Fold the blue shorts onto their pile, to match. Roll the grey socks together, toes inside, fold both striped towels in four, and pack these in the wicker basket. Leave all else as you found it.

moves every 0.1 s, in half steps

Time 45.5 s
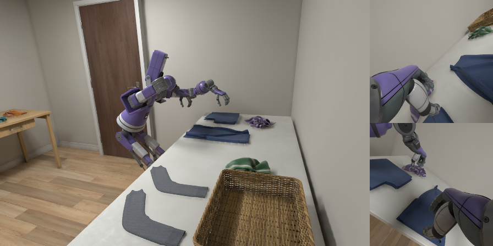C517 R495598698508600497594492466042t515518625i521575625m504576625r488576622e453546634 L573603716520597483426526562042t515482624i521425625m504424625r487424622e510591797

B495475532
B496479527
B496483521
B497487516
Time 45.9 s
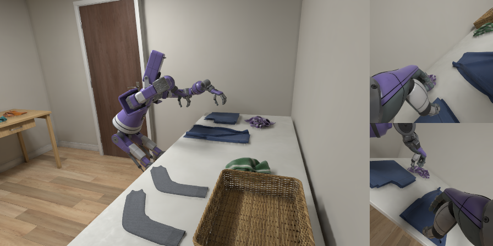C517 R492598698508600497596492473042t515518625i521575625m504576625r488576622e455546631 L568603722521597485422526557042t515482624i521425625m504424625r487424622e498591798

B498491512
hold
hold
hold
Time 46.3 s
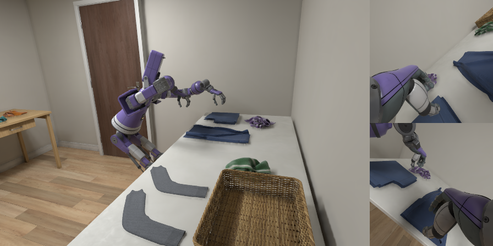C517 R492598698508600498596491474042t515518625i521575625m504576625r488576622e456546630 L568603723521597485421526555042t515482624i521425625m504424625r487424622e495591799

hold
hold
R499500486t500498500i500503500m500502500r500502500 L482500491t500504500i500496500m500497500r500496500
R501502471t500492500i500508500m500507500r500508500 L465502484500498502500t500508500i500492500m500493500r500492500
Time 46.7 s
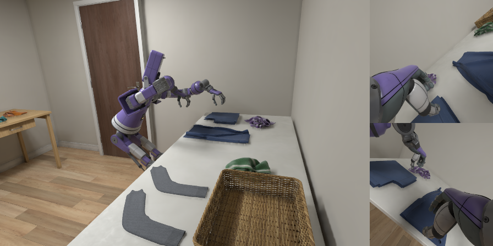C517 R492598696508600498596491475044t515518625i521576625m504577625r487577622e456546630 L565603722521597485421526555045t515483624i521423625m504423625r487423622e495591799

R502504453500498498500 L442504472503496504500t500507500i500493500
R502508443 L427506464503496504500
R503512436500498498500t500498500 L416510460503496504500
R503516436500498498500 L418514462503496504500
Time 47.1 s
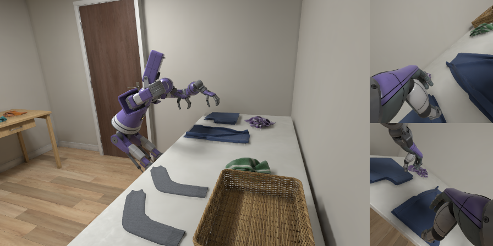C517 R492600685510600497597490476057t515511625i521582625m504582625r487584622e449550619 L550604715520597487419523553056t515489624i521417625m504418625r487417622e495592799

R505522436500498498500 L418520462503496506500
R505528436500498498500 L420524464503494506500
R507534436500498498500 L421530466503494506500
R507540440499498496500 L425536467503494508500e510512478
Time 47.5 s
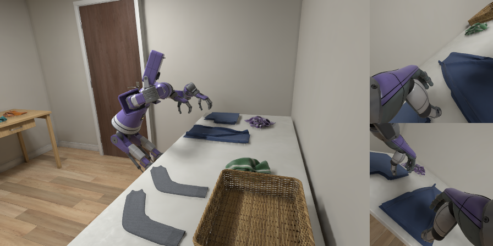C517 R493606671511599498597489477057t515511625i521582625m504583625r487584622e440557607 L533610708517598490416520550056t515489624i521417625m504417625r487417622e496595796

R512552441499498496500 L426544471503494508500e510514474
R514562443499496496500 L431552476505494507500e508522476
R515570450 L442562484505494505500e503528481
R518576462 L456566492503496504500
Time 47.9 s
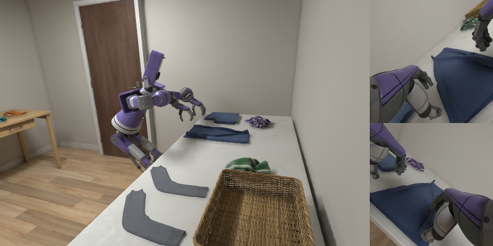C517 R496619661513599498597487479057t515511625i521582625m504583625r487584622e432567600 L520621704514599493413515547056t515489624i521417625m504417625r487417622e498599791

R516576475e490538488 L469564499501498504500
R511568484 L480556502
R508552490 L490544502
R505538493 L494532501
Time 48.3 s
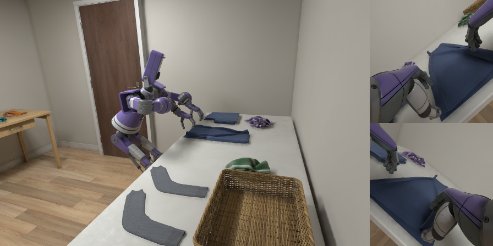C517 R499632657513599497597486479057t515511625i521582625m504583625r487584622e431575598 L516632704512599494412514546056t515489624i521417625m504417625r487417622e495605792

R504520497 L498518500
hold
hold
hold
R498506498 L498506498
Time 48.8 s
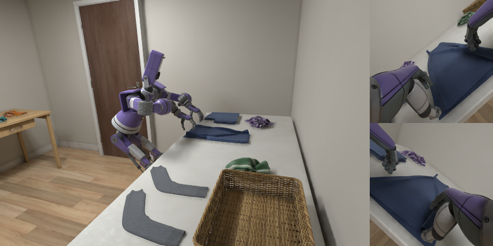C517 R499633657513599497597486479057t515511625i521582625m504583625r487584622e431576598 L516633704512599494412514546056t515489624i521417625m504417625r487417622e494606793

R495512495 L496512499
R495520493 L493520497
R495524493 L495524495
R495530493 L495530495
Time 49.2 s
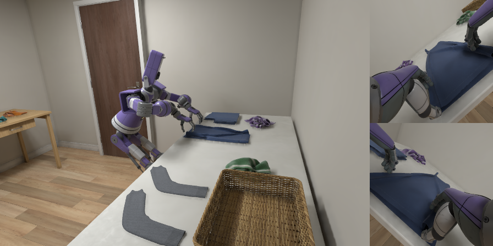C517 R498638656513599497597486479057t515511625i521582625m504583625r487584622e430578598 L515638703512599494413514547056t515489624i521417625m504417625r487417622e494608792

R495530495 L497530496
R498528498 L498528500
R500524500 L500524500
R500518500 L500520500
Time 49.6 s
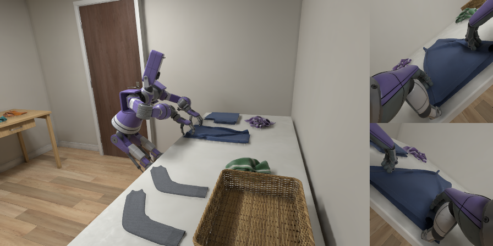C517 R497643655513599497597486479057t515511625i521582625m504583625r487584622e429582597 L515643703512599494412514546056t515489624i521417625m504417625r487417622e492611793

R500512500 L500514500
R500508500
hold
hold
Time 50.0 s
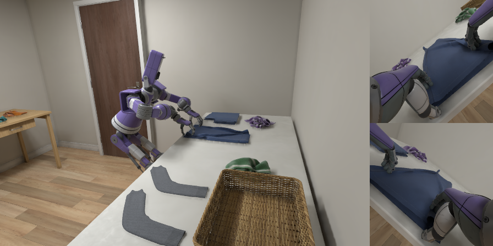C517 R497643655513599498597487479056t515511624i521582625m504583625r487584622e429582597 L514644703512599493412513546056t515488624i521417625m504417625r487416622e492611793

R504506499t500503500i500497500m500497500r500497500 L504504499t500496500i500503500m500502500r500503500
R506504499500500502500t500505500i500495500m500495500r500495500 L506504497502500502500t500494500i500505500m500504500r500505500
R506504497 L506504497i500505500m500504500
R506504497500500498500i500495500m500495500r500495500 L506504497500500498500i500505500m500504500r500505500
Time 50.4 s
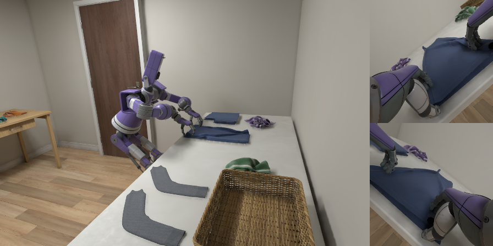C517 R498644655512599498597488479050t515513624i521578625m504578625r488579622e430582598 L515644703511599495412512547049t515485624i521422625m504421625r487421622e492611792

R506504497t500505500i500495500m500495500r500495500 L506504499t500496500i500505500m500504500r500505500
R506504499497500496500r500495500 L506504499t500496500m500504500r500505500
R506506499t500505500i500496500m500495500r500495500 L508504497499500496500i500505500m500504500r500506500
R506506497499500496500t501505500i500496500m500495500r500494500 L508504497497500496500t500496500i500504500m500504500r500506500
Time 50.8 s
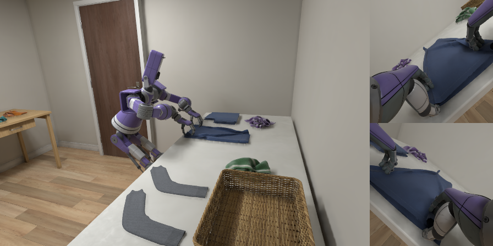C517 R499643655514599497597486480043t514514624i521573625m504573625r488573622e430582598 L516644702513599494413514547042t515484624i521427625m504426625r487427622e492611792

R508506497499500496500t501505500i500496500r500494500 L506504497497500496500t500496500i500504500m500504500r500506500
R508506497499500496500t501506500i500496500m500495500r500494500 L506506497t500495500i500504500m500504500r500506500
R508506497499500496500i500496500m500495500r500494500 L508506497499500496500i500504500m500504500r500506500
R508508497t501506500i500496500r500494500 Lt500495500i500504500m500504500r500506500
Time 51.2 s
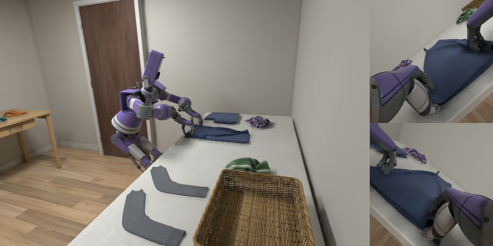C517 R500643655516599497597484480036t515516625i521568625m504567625r488566622e430583598 L517644702514599493413516546035t515482624i521432625m504431625r487435622e492612792

R508508497499502496500t500507500i500496500m500495500r500494500 L506506497499500496500t500495500i500504500m500504500r500506500
R508508497t500507500i500496500m500495500r500494500 L508506497t500494500i500504500m500504500r500506500
R508508497497500496500t500507500i500496500m500495500r500494500 L508508497497500496500i500504500m500504500r500506500e502496500
R508508497497500496500t500508499i500496500m500495500r500494500 L508508497t501494500i500505500m500504500r500506500e500498502
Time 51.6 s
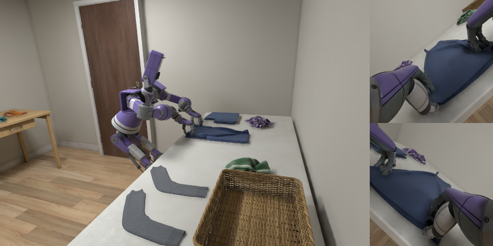C517 R501643655517598497596483480028t515519625i521563625m504561625r488558622e430583598 L518644701516598492413518546027t514479624i521437625m504435625r487442622e492611792

R508510497499500494500t500508499i500496500m500495500r500494500 L508508499t501494500i500505500m500504500r500506500
R508510497t500508500i500496500m500495500r500494500 L508508497499500496500t501494500i500505500m500504500r500506500
R507508495499500496500i500496500m500495500r500494500 L508508497t500493500i500505500m500504500r500506499
R508508497t500506500i500496500m500495500r500494499 L508508497497500496500t500493500i500505500m500504500r500506499
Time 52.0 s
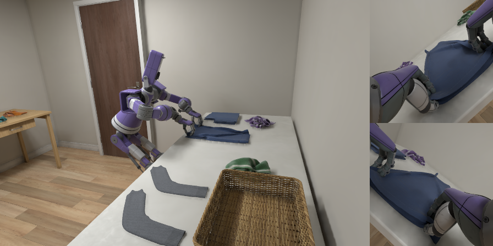C517 R502643654520598497596480480018t515524625i521559625m504556626r487551622e430584598 L519644701517598491414520546018t515474625i521443626m504440625r487449622e492611792

Rt500508500i500496500m500494500r500495499 Lt500492500i500505500m500504500r500505500
Rt500509499i500495500m500494499 Lt500492500i500506500m500504501
Rt501509499i500495500m500494499 Lt500492499i500506499m500504500
Rt500509499i500495500m500494499 Lt500492499i500506499m500505500
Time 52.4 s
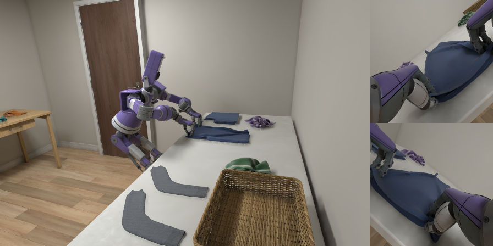C517 R503643654520598496596480480009t515529625i521554626m504552626r487547621e430584598 L519644700518598490414521546007t515468625i521448626m504445626r487453622e492612792

R502508498t500504499i500494499 Lt500492499i500506498m500506499
Ri500493499m500498499 Lm500505500
Rt500506499i500495499m501497499 Lt500497499i500503499m500506499
Rt502521494i499491496m501493496 Li499501500m500506499
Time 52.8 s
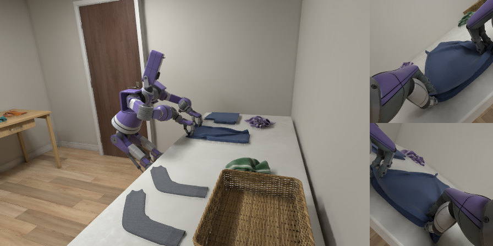C517 R503643654520598496596479480008t515528625i521552626m504551626r487547621e430584598 L519644700519598490414521546004t515467625i522449626m504448626r487453622e492612792

R500508498t504536486i498483491m501489494 Lt501486496i499505498m500504498
R502502498t505545478i497477487m501485492 L500500500t503470489i498514494m500508495
R502496498e502488500 L502492500t505458480i498521489m501511493
R503486495 L506482499t506458477i498523487m501513492
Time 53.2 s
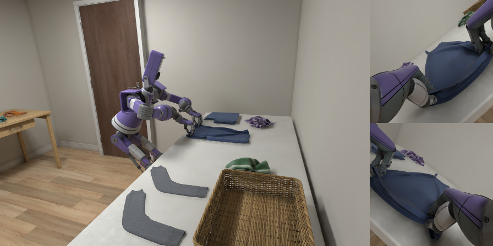C517 R503643654520598496596480480002t515534624i522552626m504551627r487547621e430583598 L520643700518598490414521546000t515463625i521449626m504449626r487453622e492612792

R506474497 L508474499i498524487
R509468496500500502500t505540479i497475487m501484491 L509466496502498502500i498525487
R511468496501500504500 L511468496503500506500
R513470494501500506500 L513468496503500506500
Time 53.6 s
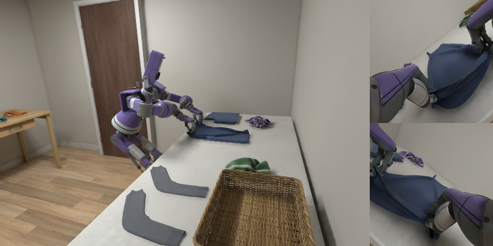C517 R505636653518598497596481480002t515535624i521553626m503551627r487547621e431579598 L522636700516598492413518546000t515462624i521448626m507448626r487453622e495609790

R515470493501500506500i497474487 L515470495503500506500
R515474495501500506500 L515474493503500504500t505461478
R513478496501500506500 L513480496503500504500
R509484496t505540479i497474487 L509484496
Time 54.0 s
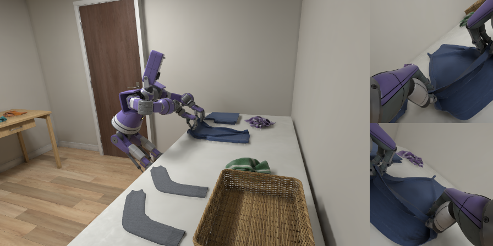C517 R508631652514599497597486480001t515535624i522552626m503550627r487547621e431575598 L524631699513599493413515546000t515462624i521448626m507448626r487453622e497606787

R508488497500500502500 L508488497500500502500
R504494499t505541479 L506494499500500502500
L502498500e502490500
R500500500i497473487
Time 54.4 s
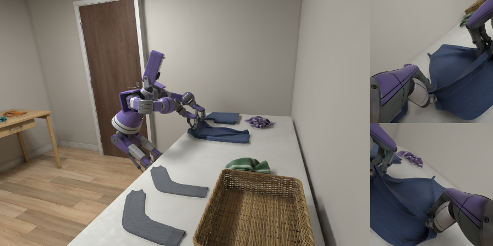C517 R509630652514599497597486480001t515535624i521552626m503550627r487547621e432574599 L525630698512599494413514546000t515462624i521448626m507448626r487453622e498605787

hold
hold
Rt506542478
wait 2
R498508500 L500508502500500498500
R496518501500500498500 L498518502
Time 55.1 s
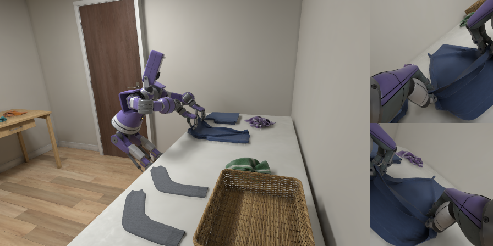C517 R508631652514599497597486480001t515534625i521551626m503550627r487547621e432574599 L525631698513599493413514546000t515462624i521448626m507448626r487453622e498604787

R494530499499500494500 L495532505497500496500
R494538499499500492500 L495538505497500494500
R494538499499500494500 L495540505497500492500
R496534499497500494500 L497534505
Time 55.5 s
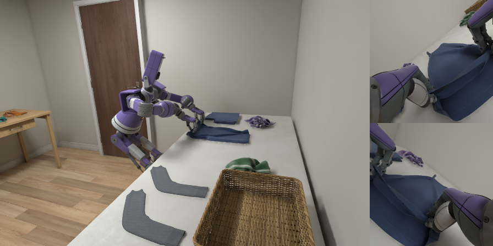C517 R507638652518598497596482480001t515534625i521551626m503550627r487547621e431579598 L524638699516598491413518546000t515462624i521448626m507448626r487453622e495608789

R496528499 L497526505499500496500
R496520499500500498500 L499518504499500496500
L500510502
hold
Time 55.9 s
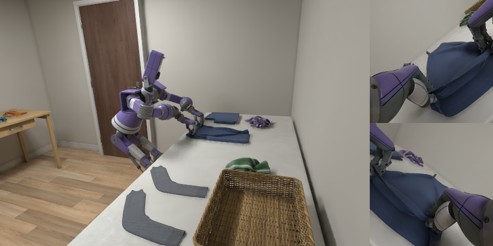C517 R507641652520598496596479480001t515534625i521551626m503550627r487547621e431582598 L524641699519598490414521546000t515462624i521448626m507448626r487453622e493611791

hold
hold
B498500500
B489500500
B474500500
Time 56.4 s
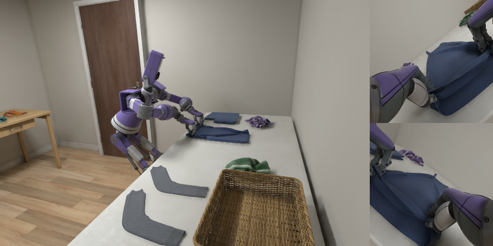C517 R505642653520598496596480480001t515534625i521551626m503550627r487547621e429582598 L522642700518598490414521546000t515462624i521448626m507448626r487453622e492611791

B459500500
B451500500
Ri497473486 B454500499
B466500499
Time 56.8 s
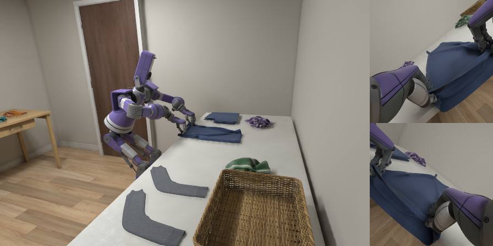C517 R486641659520598496596479480001t515535625i521552626m503550627r487547621e413582604 L503642707519598490414521546000t515462624i521448626m507448626r487453622e475611797

hold
Ri497473486
hold
hold
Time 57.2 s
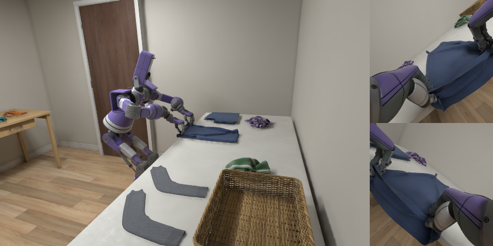C517 R486642660520598496596480480001t515535625i521552626m503550627r487547621e409582606 L503642707519598491414521546000t515462624i521448626m507448626r487453622e472611798

hold
hold
hold
R500500500 L500500500
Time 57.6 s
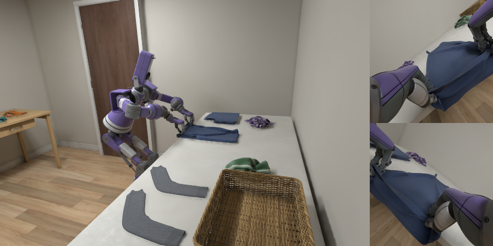C517 R485642660520598496596480480001t515535624i521552626m503550627r487547621e409582606 L502642707519598490414521546000t515462624i521448626m507448626r487453622e472611798

hold
hold
hold
hold
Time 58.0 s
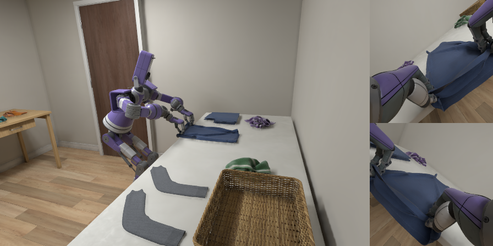C517 R485642660520598496596480480001t515535624i521552626m503550627r487547621e409582606 L502642707519598491414521546000t515462624i521448626m507448626r487453622e472611798

hold
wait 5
Rt504536482i497478489m502489493r499504501 Lt504467483i498520490m498509495r500496500
Rt501512496i500503500m501510500r498518503 Lt501492496i500497499m498491500r499484502
Rt500480501i500528501m501531500r499534502 Lt500523501i500475501m498468501r498463502
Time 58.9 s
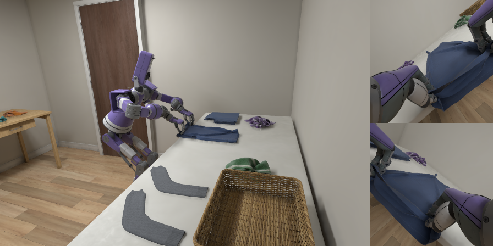C517 R485642660520598496596480480002t515535624i522553626m502552627r486552622e409582606 L502642707519598491414521546000t515461624i521447626m505447625r487448622e472611798

Rt499467500i500533500m501537499r500536500 Lt500536500i500463500m499464500r499465500
Rt499460499i498530498m502530498r501523498 Lt500541500i499468499m500470499r501477498
Rt500479499i499518497m501516498r502511498 Lt500522499i500480498r502490498
Rt500494499m501506499r501507499 Lt499507499i500493499r502493499
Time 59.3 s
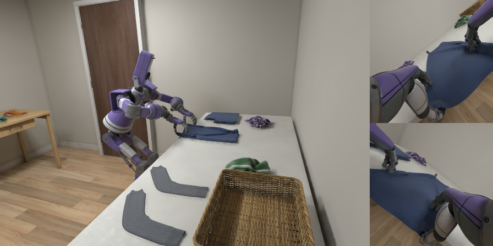C517 R485642660520598496596480480072t515501624i521587626m504589625r487586622e409582606 L502642707519598491414521546072t515498624i521411625m504410625r487414622e472611798

Ri500503500 Lt500499500i500498500m500499500
Lr500496499
Rt500501500 Lt500499500
R500496500 L500496500
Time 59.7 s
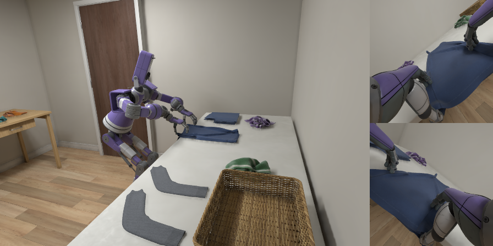C517 R485642660520598496596480480073t515502624i521591626m504591625r487591622e409582606 L502642707519598491414521546073t515497624i521409625m504409625r487409622e472611798

R500488500 L500486500
R500476498 L502474502
R500464498 L503464504
R499456496 L503460504
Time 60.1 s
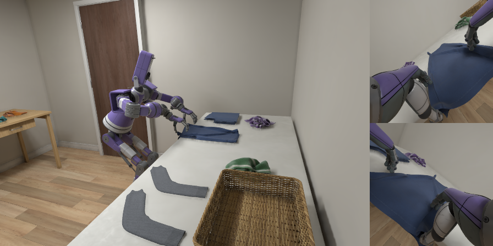C517 R485637659520598496596480480073t515503624i521591626m504591625r487591622e408580605 L502637707519598490414521546073t515497624i521409625m504409625r487409621e473609798

R499454494498498498500 L503458504
R499454492 L502464502498502498500
R498454490500496500500 L502466502497504496500
R500458490 L502472502
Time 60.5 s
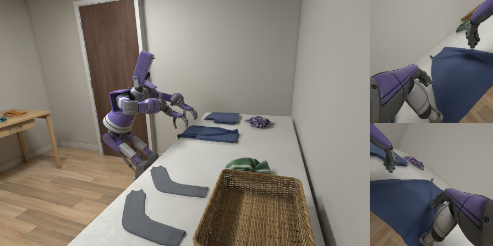C517 R485628658520598496596479482073t515503624i521591626m504591625r487591622e405575604 L503629708520597489415523547073t515497624i521409625m504409625r487409621e474606799

R502462489500498500500 L502478502500504498500
R500468490500498500500 L504484501
R501478492500498500500 L502490500
R499486496 L502494500500500498500
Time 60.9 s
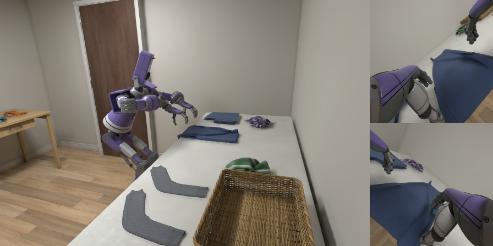C517 R485621656520598496596479483073t515503624i521591626m504591625r487591622e403572603 L504626708520597489416523548073t515497624i521409625m504409625r487409621e474604799

hold
R500498500
hold
hold
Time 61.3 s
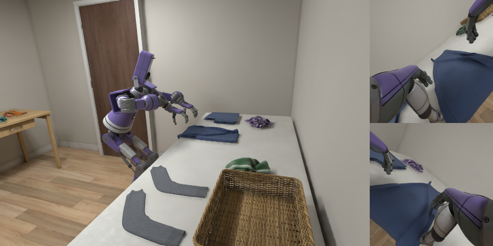C517 R485620656520598496596479483073t515503624i521591626m504591625r487591622e402572603 L504625708521597488416524548073t515497624i521409625m504409625r487409621e474604799

B499500500
B490500500
B477500499
B468500499
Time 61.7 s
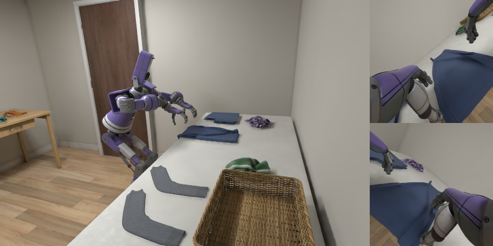C517 R482621657520598496596480483073t515503624i521591626m504591625r487591622e399572605 L501626709521597489416524548073t515497624i521409625m504409625r487409621e471604800

B472500499
B485500499
hold
hold
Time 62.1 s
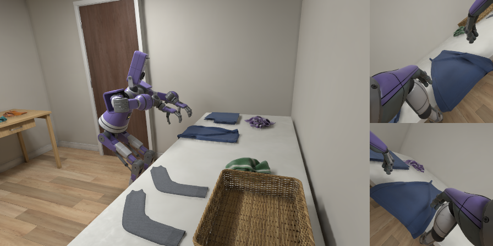C517 R473620659521598496596479483073t515503624i521591626m504591625r487591622e391572607 L492625711521597488416524549073t515497624i521409625m504409625r487409621e463604803

hold
hold
hold
hold
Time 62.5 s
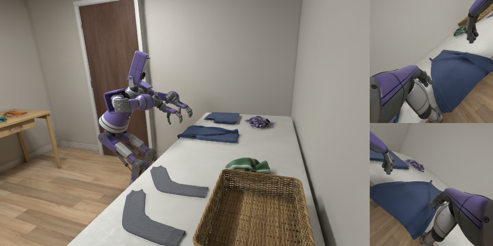C517 R474620659520598496596479483073t515503624i521591626m504591625r487591622e391572607 L493625711521597488416524549073t515497624i521409625m504409625r487409621e464604803

hold
R498500502502500500500
R499502508510502500500
R499504516519506503500
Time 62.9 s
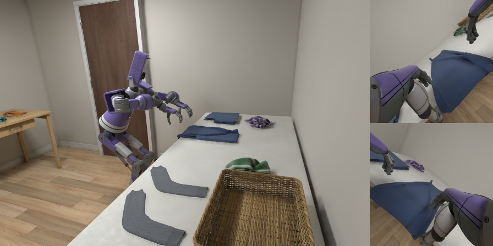C517 R474620660520598499596480482073t515503624i521591626m504591625r487591622e391572607 L493625711521597488416524549073t515497624i521409625m504409625r487409621e464604803

R498506525527510503500
R498506533538512505500
R497504541548516508500
R498500547559522510500
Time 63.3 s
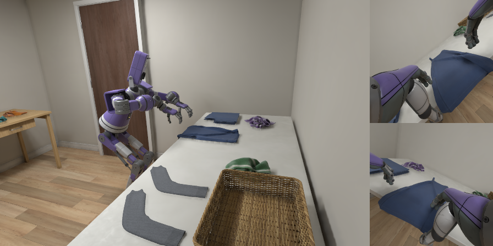C517 R473621667518596522595490469073t515503624i521591626m504591625r487591622e391575607 L493625711521597488416524549073t515497624i521409625m504409625r487409621e464604803

R499496551565526511500
R497490553572528515500
R498482555581532520500
R500472555590538524500
